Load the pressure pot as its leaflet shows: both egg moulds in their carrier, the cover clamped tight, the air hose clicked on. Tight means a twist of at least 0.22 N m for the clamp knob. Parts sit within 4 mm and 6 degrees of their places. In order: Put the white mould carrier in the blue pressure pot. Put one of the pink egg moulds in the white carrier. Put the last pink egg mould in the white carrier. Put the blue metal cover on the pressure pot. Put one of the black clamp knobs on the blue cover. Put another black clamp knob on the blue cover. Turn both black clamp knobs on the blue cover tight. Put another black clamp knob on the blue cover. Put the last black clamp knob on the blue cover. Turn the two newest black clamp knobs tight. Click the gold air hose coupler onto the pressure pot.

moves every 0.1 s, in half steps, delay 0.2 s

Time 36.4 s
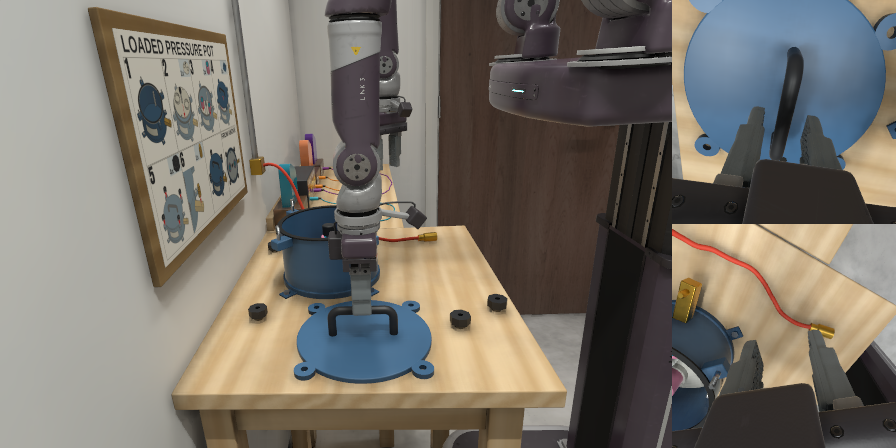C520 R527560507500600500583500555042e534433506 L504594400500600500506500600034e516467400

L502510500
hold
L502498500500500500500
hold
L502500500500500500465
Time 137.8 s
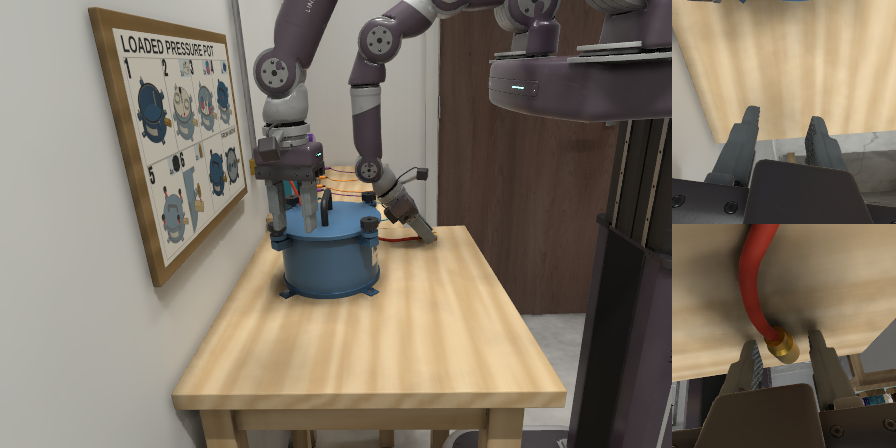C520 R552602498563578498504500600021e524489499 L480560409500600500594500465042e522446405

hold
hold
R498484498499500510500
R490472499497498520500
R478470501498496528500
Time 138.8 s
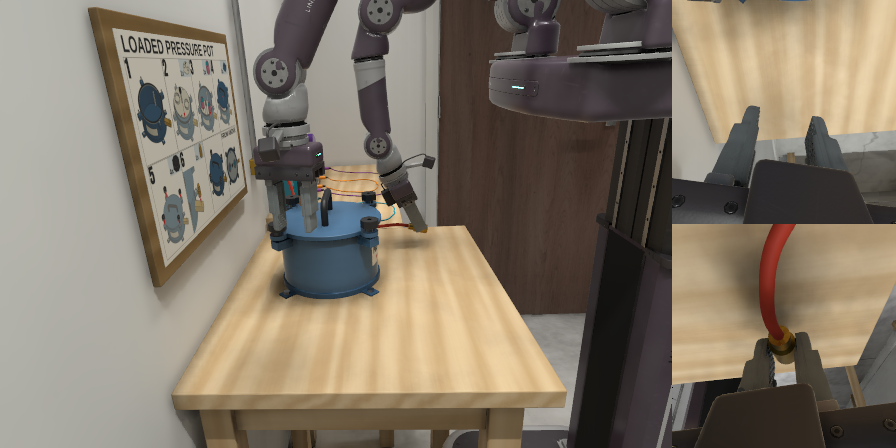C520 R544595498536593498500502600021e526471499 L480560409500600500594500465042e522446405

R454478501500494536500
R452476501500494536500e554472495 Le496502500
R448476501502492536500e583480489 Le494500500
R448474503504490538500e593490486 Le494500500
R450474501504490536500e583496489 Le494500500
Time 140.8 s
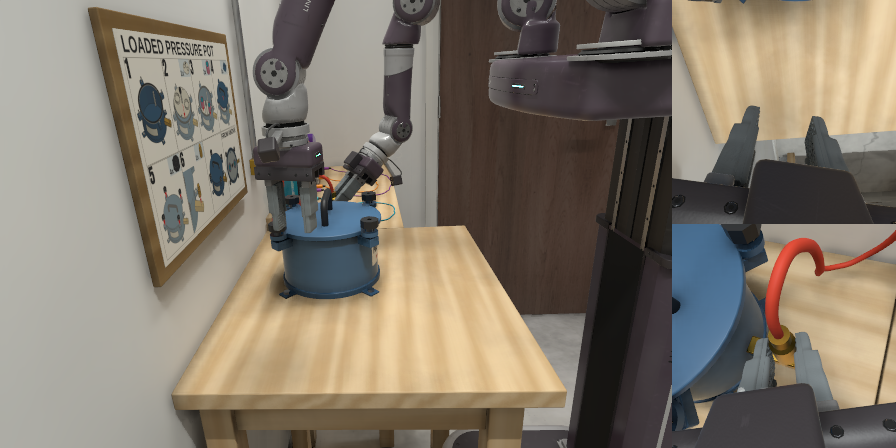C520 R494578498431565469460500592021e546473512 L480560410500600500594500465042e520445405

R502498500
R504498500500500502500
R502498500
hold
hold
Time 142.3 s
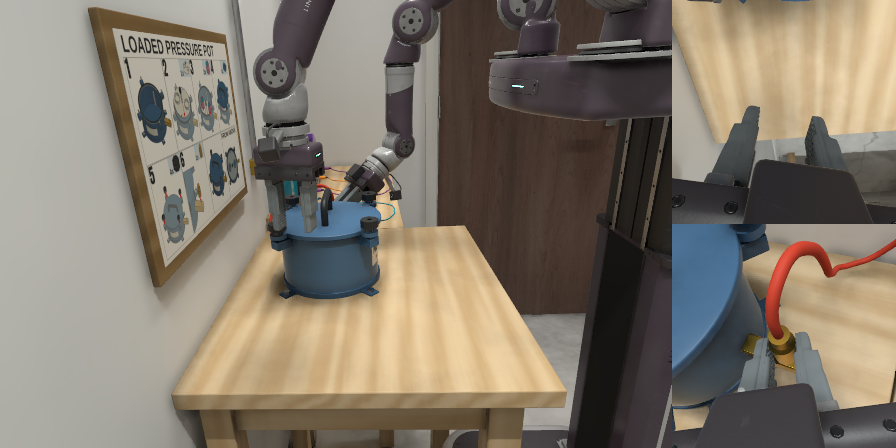C520 R493585497428562468459499591021e546481512 L480560410500600500594500465042e520445405

R502514500
hold
hold
hold
R504502500
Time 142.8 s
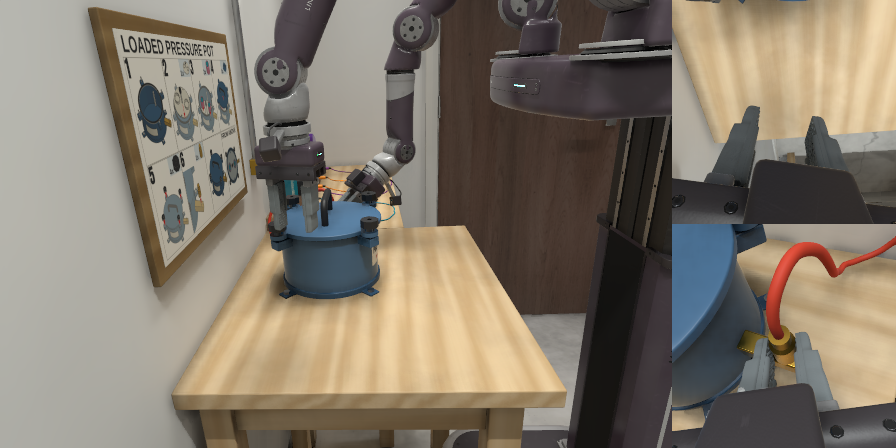C520 R493587497428561468459499591021e546483512 L480560409500600500594500465042e520445405

R504496500
R504494500
hold
hold
R502496500500498500519
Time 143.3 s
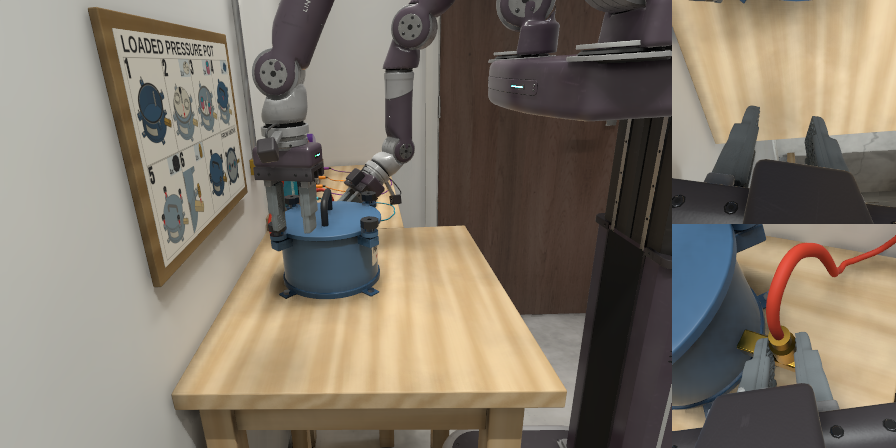C520 R493587497429562468459499591021e546482512 L479560410500600500594500465042e520445405

hold
R504498498500500500500
R506498500
R527488510
R549472521
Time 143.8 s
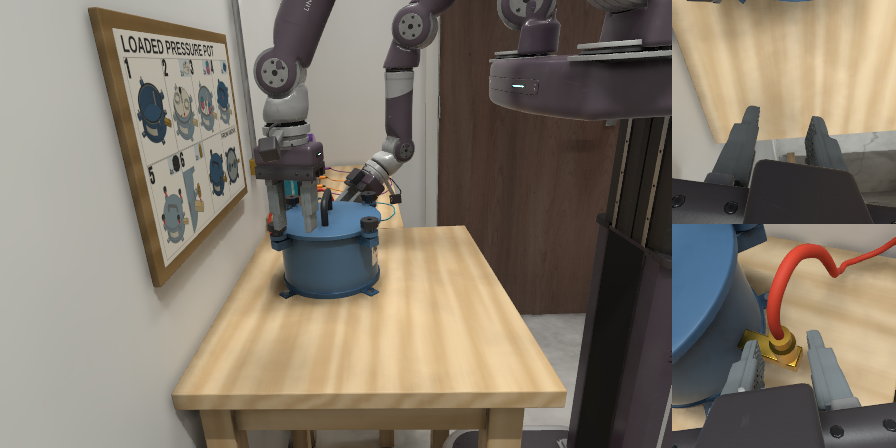C520 R494587497429562468459499591040e546482512 L480560410500600500594500465042e520445405

R562452526
R564440526
R553444523e524446535 Le500502500
R537456516e516458527 Le502502500
R518476507
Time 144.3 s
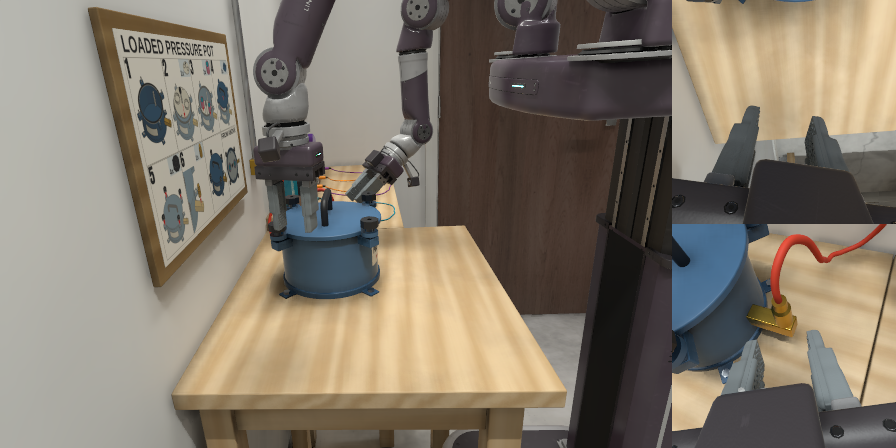C520 R508575504429563468459499591040e553469520 L480560410500600500594500465042e520445405

R506492500
hold
hold
hold
hold
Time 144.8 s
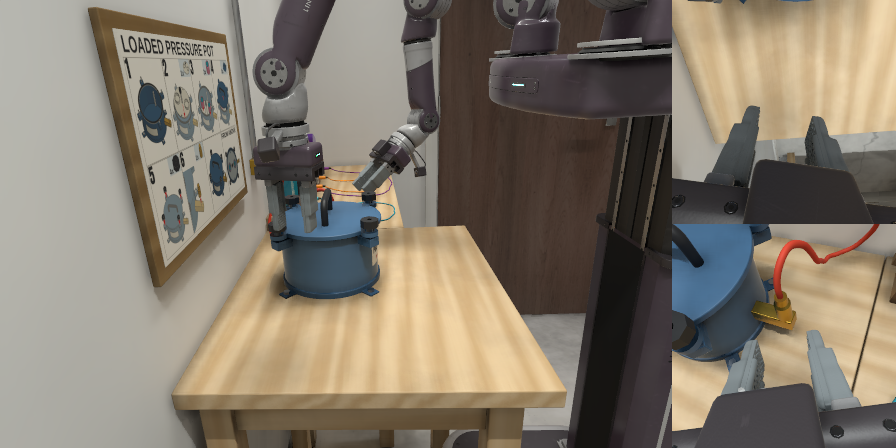C520 R510572505429562468459499591040e555467522 L480560410500600500594500465042e520445405

hold
hold
hold
hold
hold
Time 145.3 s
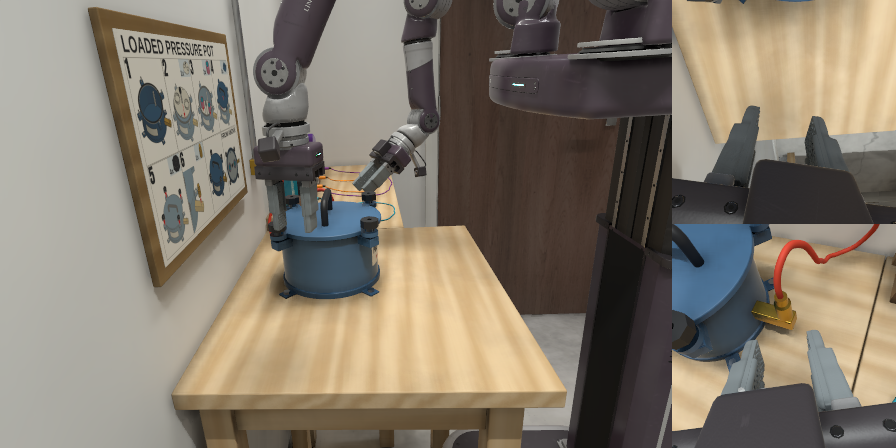C520 R510572505429562468459499591040e555467522 L480560410500600500594500465042e520445405

hold
hold
hold
hold
hold
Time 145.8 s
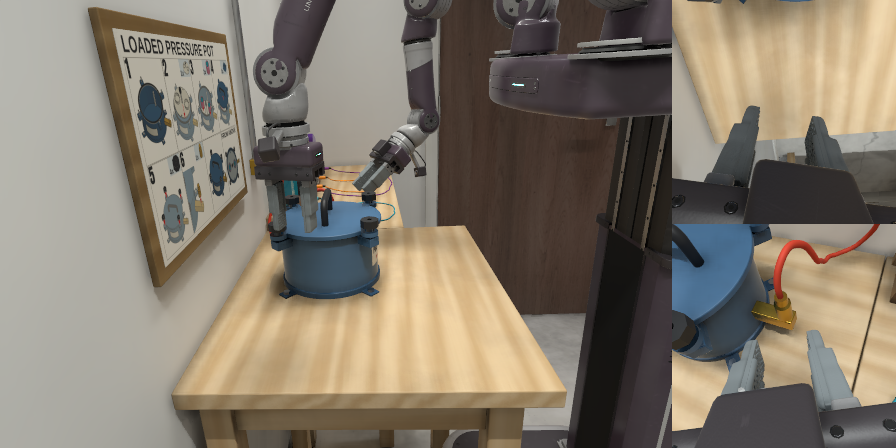C520 R510572505429562468458499591040e555467522 L480560410500600500594500465042e520445405

done
